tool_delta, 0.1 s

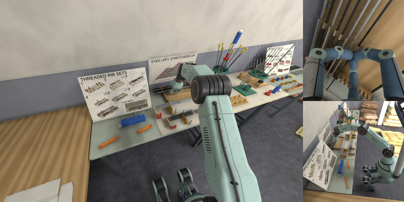R 190 564 686, -10 95 29, 31 30 -90, 2, tips 0 -10 132, 6 5 133, -7 5 133. Base. Head -18 45. Camera 586, 0 71 71, 100 0 0

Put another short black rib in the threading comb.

R500494480500500500498t500503499i496496497m504497497 B500500500 E500500
